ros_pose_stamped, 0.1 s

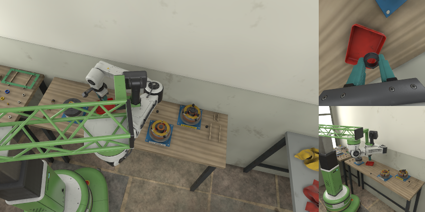R 274 470 82, 8 8 -99, -65 76 0, 33. Base. Camera 374 -378 1313, 16 52 -84, 98 -15 10
pose: {position: {x: 0.2735, y: 0.4703, z: 0.0818}, orientation: {x: -0.347, y: 0.936, z: 0.022, w: 0.054}}
gripper: {position: 0.0333}
base: {forward: 0.0000, left: 0.0000, turn_left: 0.000}

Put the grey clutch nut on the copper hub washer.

pose: {position: {x: 0.3230, y: 0.4345, z: 0.0926}, orientation: {x: -0.364, y: 0.930, z: 0.018, w: 0.056}}
gripper: {position: 0.0205}
base: {forward: 0.0000, left: -0.0001, turn_left: 0.000}
